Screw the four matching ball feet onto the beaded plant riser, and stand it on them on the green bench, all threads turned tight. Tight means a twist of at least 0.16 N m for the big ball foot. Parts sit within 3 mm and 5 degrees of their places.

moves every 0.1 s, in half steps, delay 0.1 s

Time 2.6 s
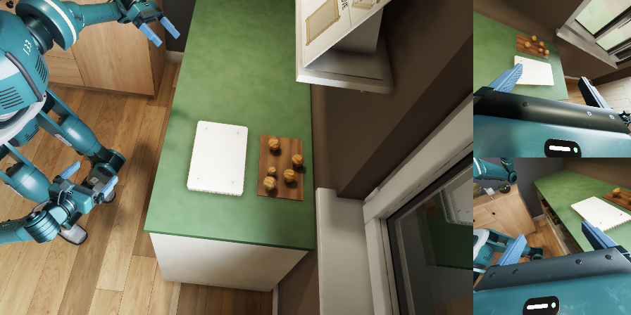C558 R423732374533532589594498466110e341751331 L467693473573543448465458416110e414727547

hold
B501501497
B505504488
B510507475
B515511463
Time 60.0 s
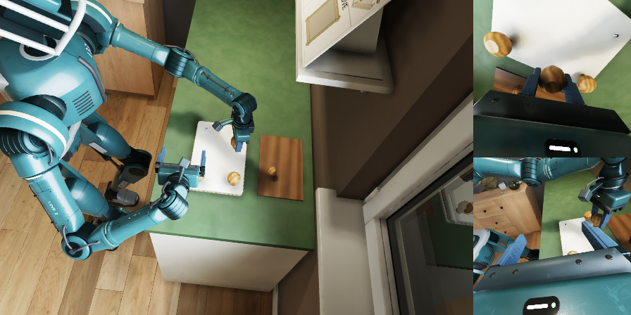C558 R483732396503532595600498497110e418751329 L527765428500600500485500599044e472721477

L499500485 B500500507
L501500489500502500500 B500500506
L500500494 B500500504
hold
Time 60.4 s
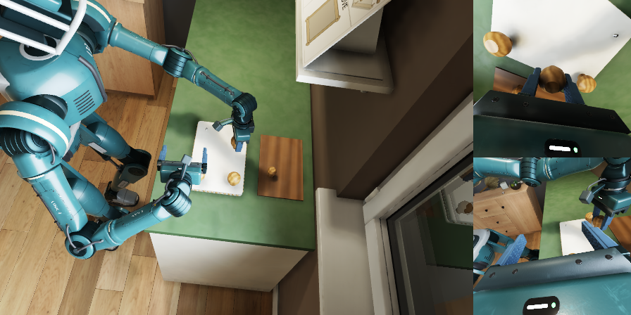C558 R484732397502532595600498499110e420751330 L527765428500600500485500599044e471720476

L499500498
L499500498
hold
hold
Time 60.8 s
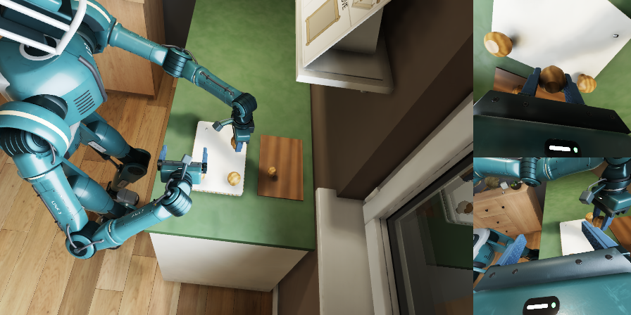C558 R484732397502532595600498499110e420751330 L527765427500600500485500599044e471720476

hold
L485500513497484497500
L473502528496468495500
L466502536496462495500
L465502535497462497500
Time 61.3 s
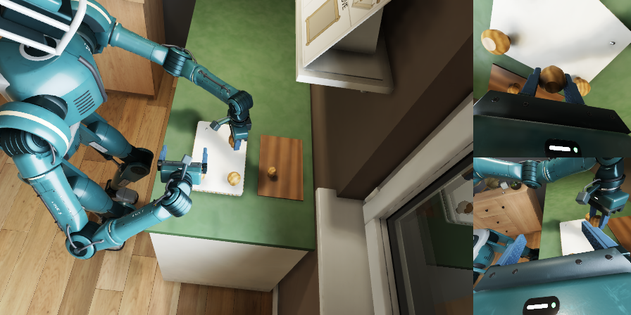C558 R484732397502532595600498499110e420751330 L524765431503600499471502596044e470727485

L466502532497460499500
L467502534498460501500
L465502535498462501500e488518548
L465504535498462501500e493502557
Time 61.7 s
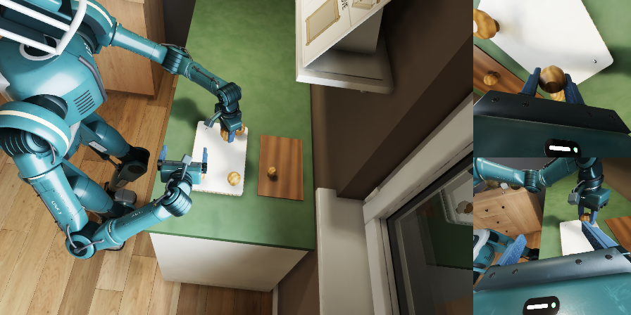C558 R484732397502532595600498499110e420751330 L517766438505600498445505583044e466734495

L464502533499462503500e494494559
L464502533497460505500e495488556
L464502533499460504500e495486554
L463502535499460504500e495482554
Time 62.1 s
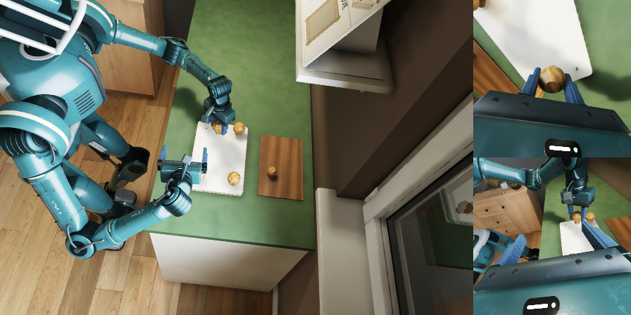C558 R484732397502532595600498499110e420751330 L509766445505600498423505564044e465732507

L463504535500462506500e494478552
L465506535501462508500e492480547
L469512529500468506500e489492537
L472516524501476504500
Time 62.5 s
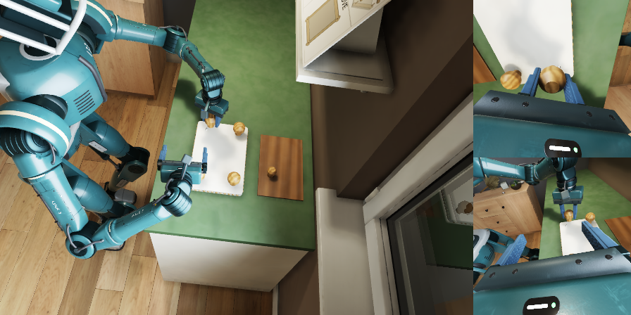C558 R484732397502532595600498499110e420751330 L502767453502600499408502540044e463729517

L483512514501488504500
L496504506501496502500
hold
hold
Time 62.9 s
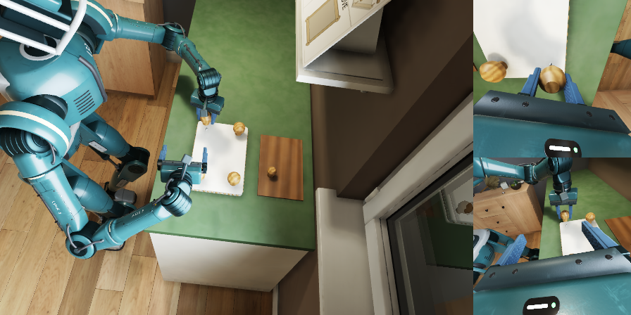C558 R484732397502532595600498499110e420752330 L499769455500600500405500533044e462730519

L504518501
L509534501
L507538502
L503528501
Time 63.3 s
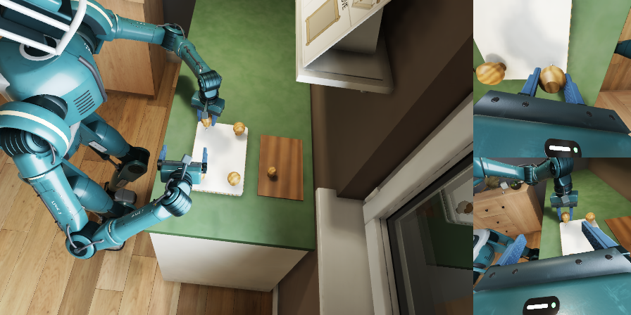C558 R484732397502532595600498499110e420752330 L500774455500600500405500533044e461732519

L500514500
hold
L500500500
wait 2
L500504500
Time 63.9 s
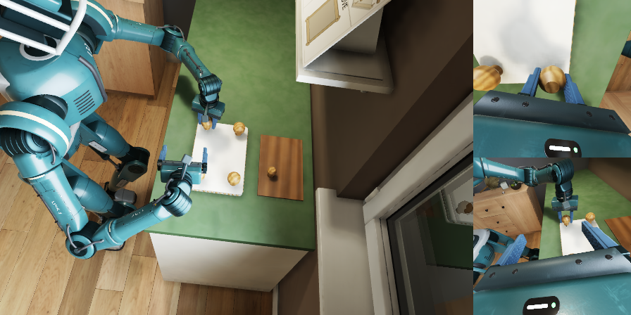C558 R484732397502532595600498499110e420752330 L500777456500600500405500533044e461732519

L500508500
L499510498
L499508498
L500506500
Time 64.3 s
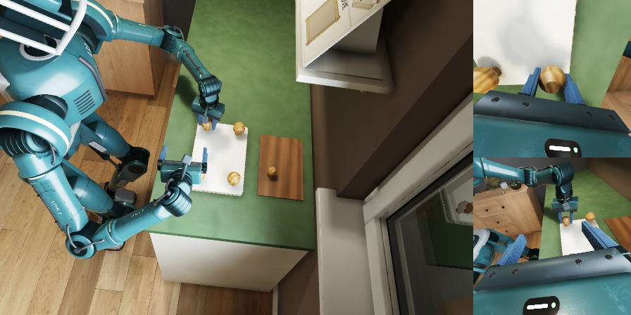C558 R484732397502532595600498499110e420752330 L500779455500600500405500533044e460733519

hold
L500500500
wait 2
L500504500
L500506500500508500500
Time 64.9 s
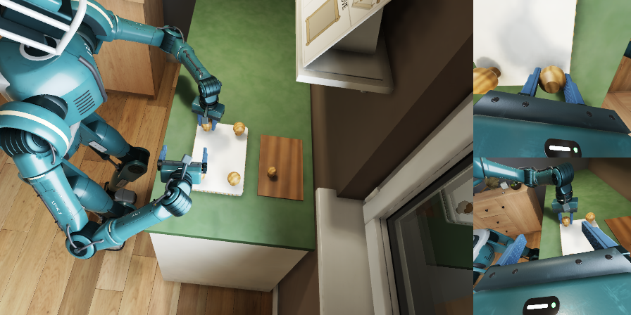C558 R484732397502532595600498499110e420752330 L500779455500600500406500533044e460733519

L500506500500546500500
L500504500500588500500
L500504500500610500500
L498504501500616500500e509476508
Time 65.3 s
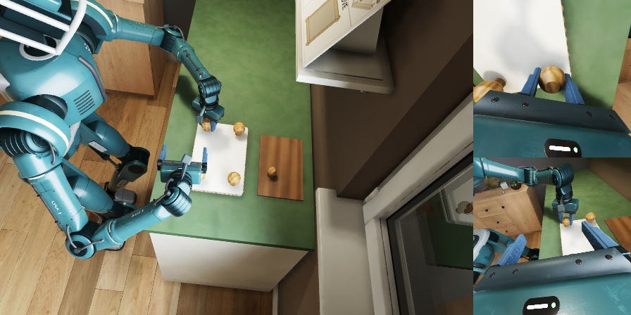C558 R484732397502532595600498499110e420751330 L500779455500600500427500568044e461731519

L498504501499616498500
L498504501499614498500
L498504501499614498500
L498504501499616498500
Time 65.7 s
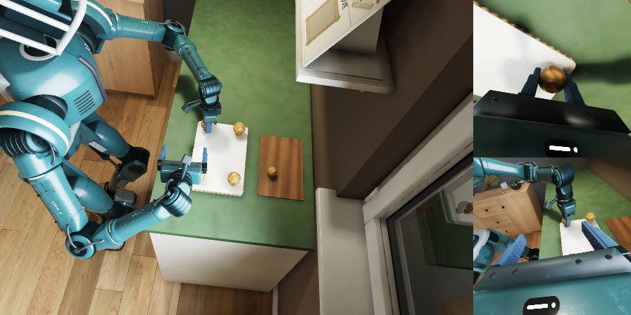C558 R484732397502532595600498499110e420751330 L500779455500600500501500600044e463727520

L497504503500616500500e506478506
L497504503500616500500
L497504503500614500500
L499504503500614500500
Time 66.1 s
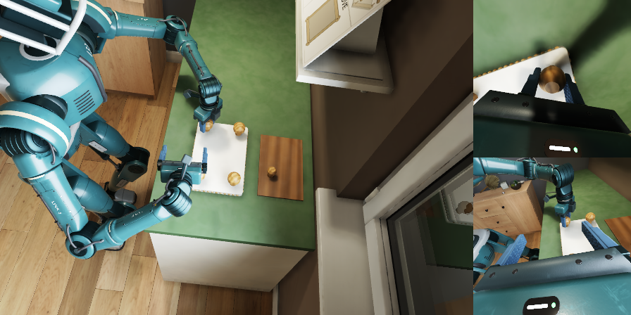C558 R484732397502532595600498499110e420751330 L500779455500600500575500566044e464723521

L499504503500616500500
L499504503499616498500
L499504504499614498500e504482505
L499504504499616498500
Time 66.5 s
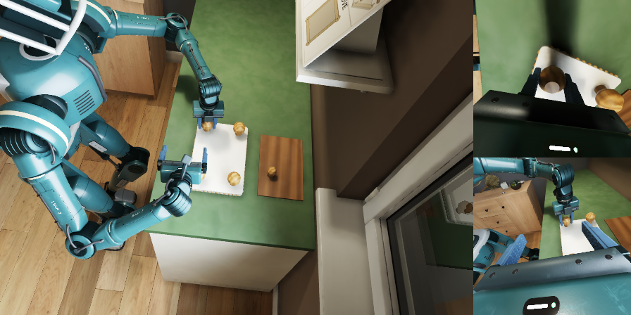C558 R484732397502532595600498499110e420751330 L500779455500600500599500489044e465720521

L499504504499616498500
L501504504499606498500
L501504502499570498500
hold
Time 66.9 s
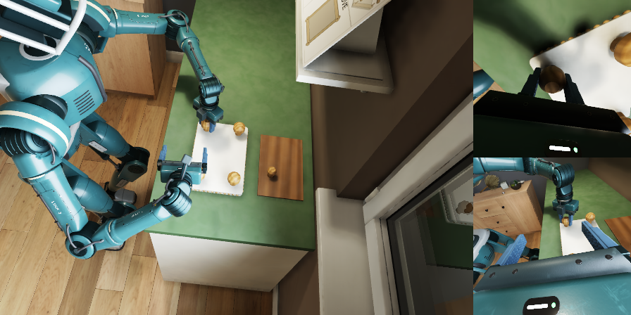C558 R484732397502532595600498499110e420751330 L500779455499600500563501422044e466718521

hold
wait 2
R501496504502500499500
R501488510506500500500e502500499
R501478516510500499500e504498499
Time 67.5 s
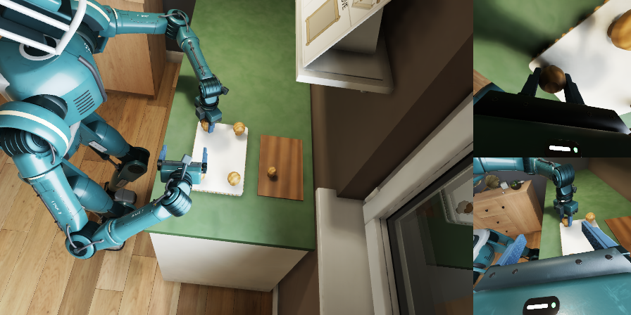C558 R484731398502530595600498499110e420751330 L500779455499600500559501419044e466718521

R503470522515500499500e504496499
R503460528520500498500e507496502
R504452532525500498500e507496502
R505444534530500501500e509496501
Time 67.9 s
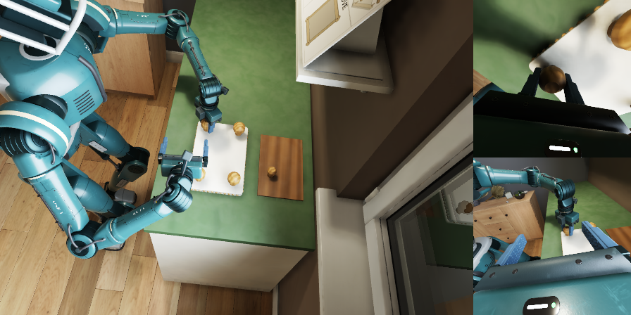C558 R484724403502519598600497498110e422751330 L500779455499600500559501419044e466718521

R505436536533502504500e511494501
R507432535535504505500e511494501
R509426533539504508500e511494501
R510422530542504512500e511494503
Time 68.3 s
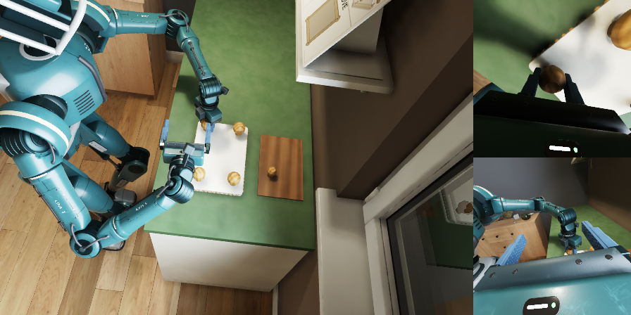C558 R486710410504495600600501496110e424749330 L500779455499600500559501419044e466718521

R515422527542506518500e513492502
R522426522542508524500e513490502
R530430520543510528500e515490501
R537440515540510533500e516490503
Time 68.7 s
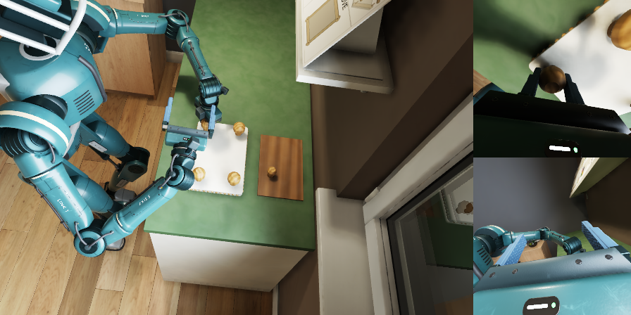C558 R490694416512466593598516494110e427747330 L500779455499600500559501419044e466718521

R547454514538512540500e516490503
R555472514534514548500e516488503
R563492513528516554500e515488501
R569512513521518558500e518486503
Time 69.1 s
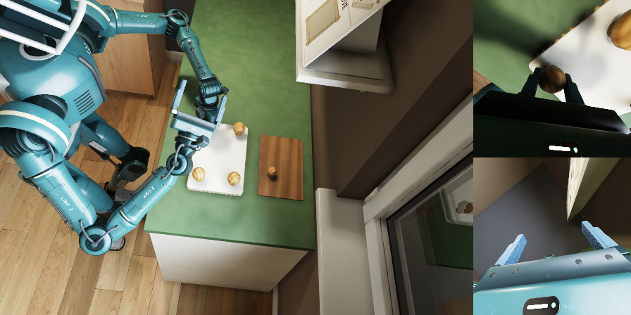C558 R500686419533450580588547493110e431744331 L500779455499600500559501419044e466718521

R573532512515520558500e518486503 L501504502499500498500
R578550508506526557500e520484504
R584564500495530554500e523482505
R584576492483534550500e526480508
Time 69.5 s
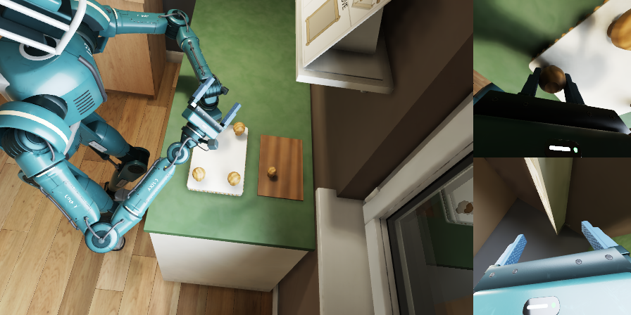C558 R516694421564464567559579486110e435741332 L500779455499600500559501419044e466718521

R577586485472534549500e527478510
R564592483465530547500e527478510
R545598483459522549500e529476512
R526600483455516548500e527476510
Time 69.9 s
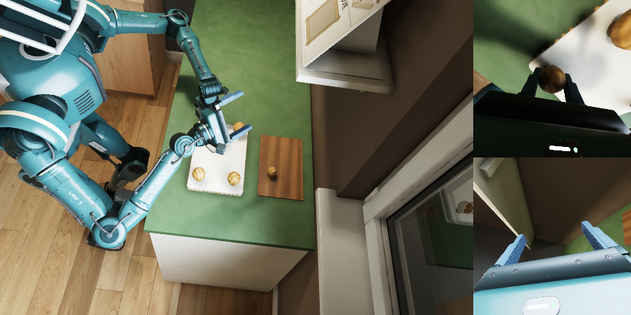C558 R531712418584503554523588459110e441736334 L500779455499600500559501419044e466718521

R506600485451508550500e527474512
R487594485450500548500e525474513
R472590484450494548500e523476513
R461580483452488547500e521478512
